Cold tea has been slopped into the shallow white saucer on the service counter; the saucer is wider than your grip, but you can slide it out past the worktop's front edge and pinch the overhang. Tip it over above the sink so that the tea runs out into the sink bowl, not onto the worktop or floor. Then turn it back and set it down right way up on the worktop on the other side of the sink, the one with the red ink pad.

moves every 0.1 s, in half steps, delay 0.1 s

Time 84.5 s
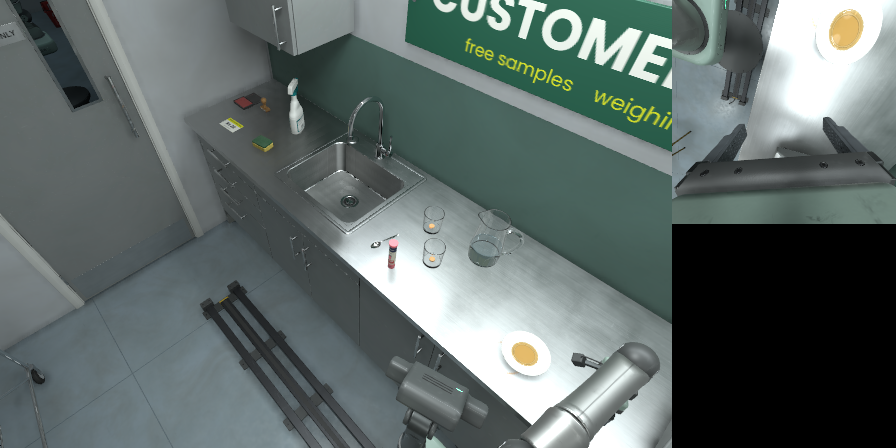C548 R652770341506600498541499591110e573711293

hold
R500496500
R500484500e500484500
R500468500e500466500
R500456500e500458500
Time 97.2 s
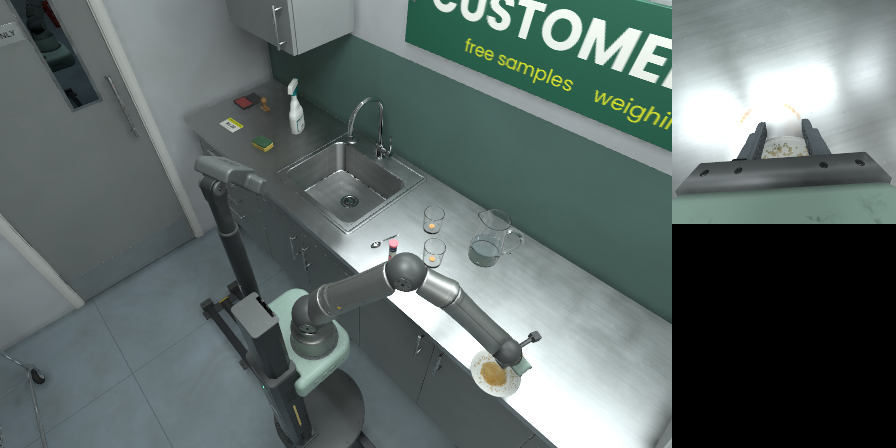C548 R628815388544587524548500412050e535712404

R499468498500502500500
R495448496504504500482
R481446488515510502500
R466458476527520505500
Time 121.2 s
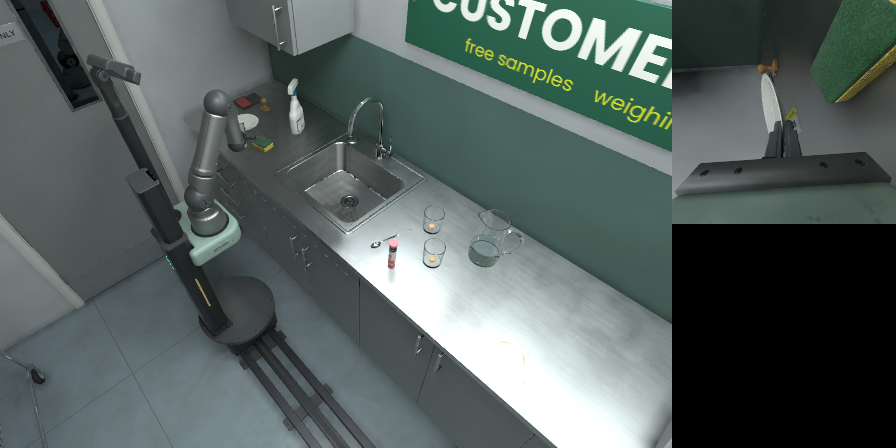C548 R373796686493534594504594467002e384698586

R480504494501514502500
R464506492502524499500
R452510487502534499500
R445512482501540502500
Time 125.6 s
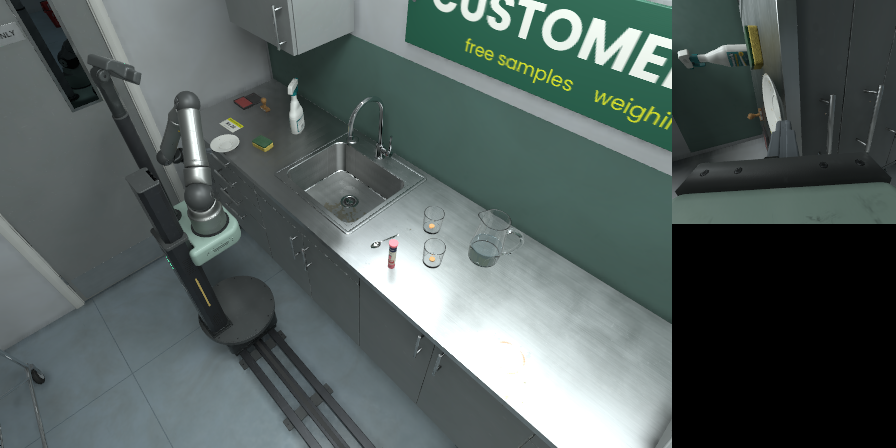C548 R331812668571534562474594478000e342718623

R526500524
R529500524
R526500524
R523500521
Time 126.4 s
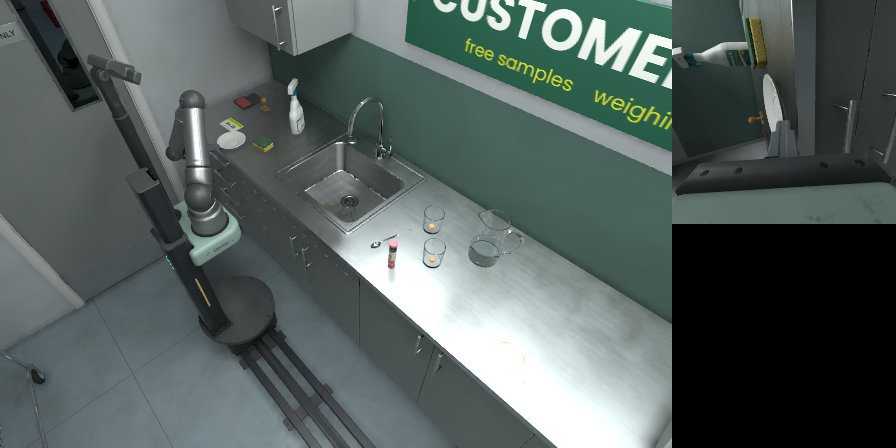C548 R338811674571534562474594478000e346716621

R462464476488500512540
R457452480484500519540e520452452
R457444484481502523540
R461448486480502522539
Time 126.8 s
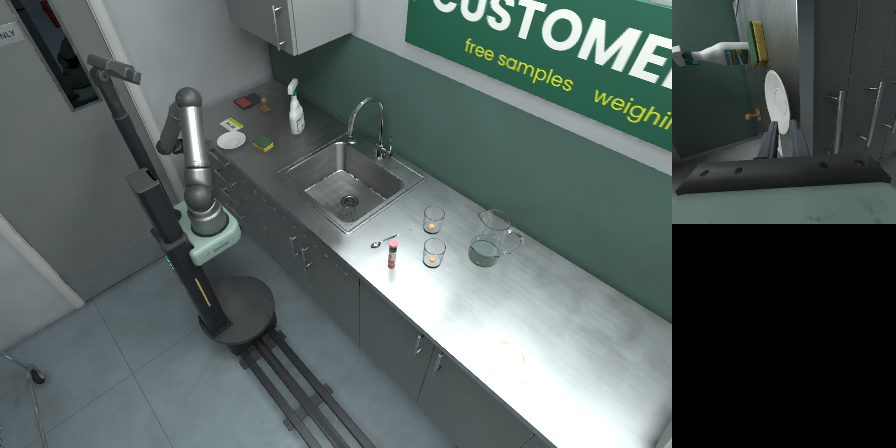C548 R330802670566548558464588469040e349706611

R465458489483500518500
R477470493490500514500
R487482494495500508500
hold
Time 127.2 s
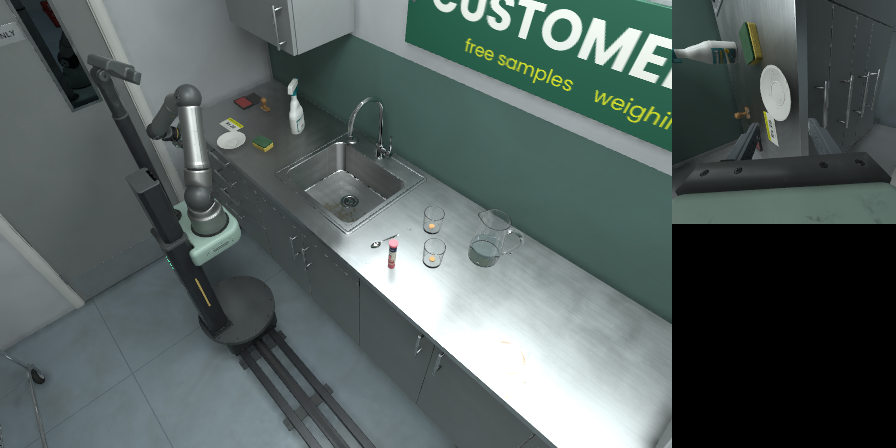C548 R323794667560561552453579460070e351701604

R498500501498500501500
hold
hold
hold
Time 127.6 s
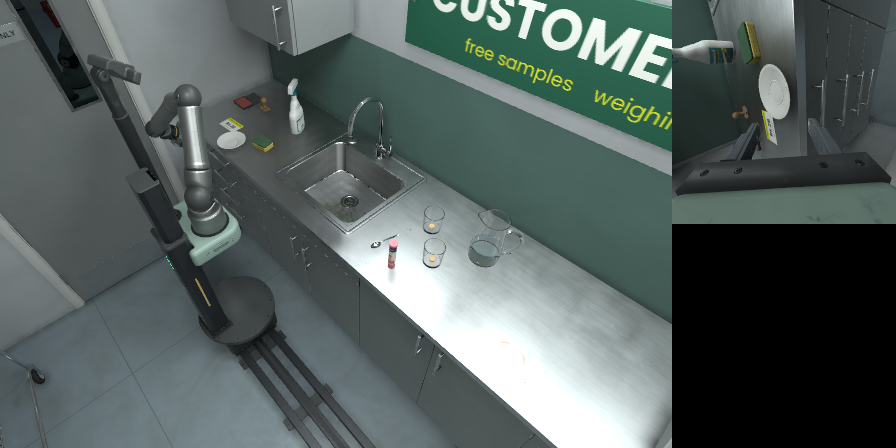C548 R323793667559562551453578459070e351701604

hold
hold
hold
hold
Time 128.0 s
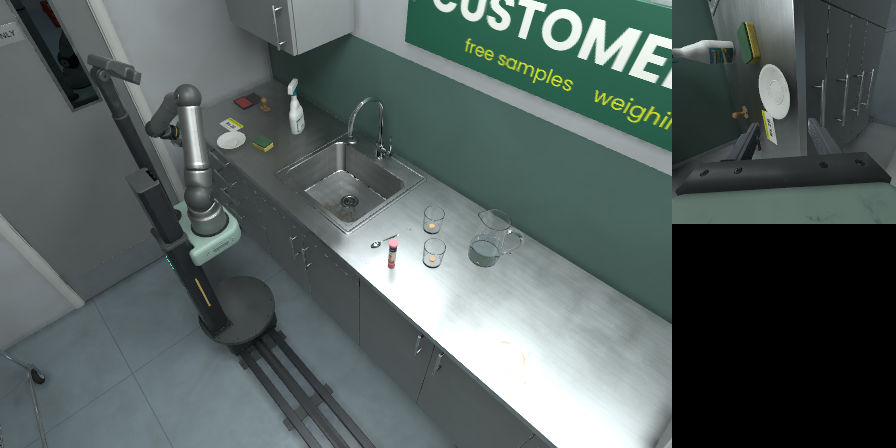C548 R323793667559562552453578459070e351701604

hold
hold
hold
hold
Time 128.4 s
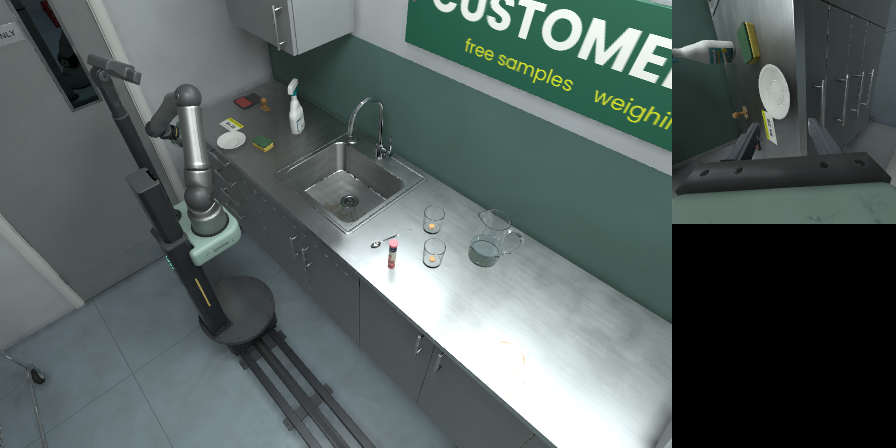C548 R323793667559562552453578459070e351701604

hold
hold
hold
hold
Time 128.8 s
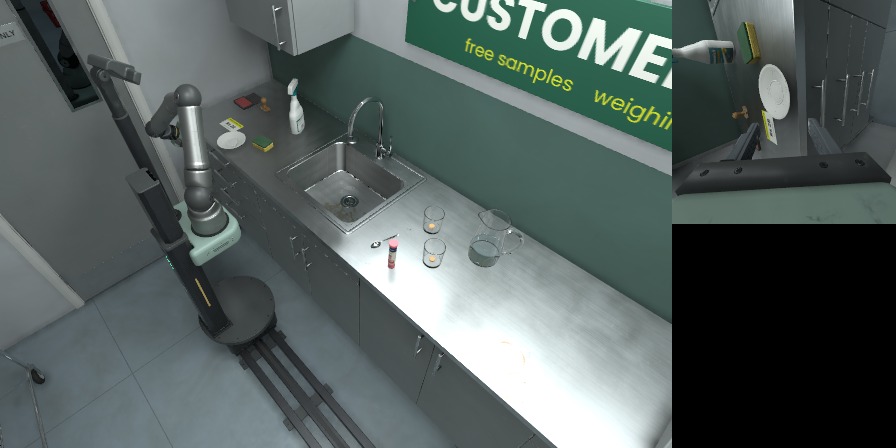C548 R323793667559562552453578459070e351701604

done
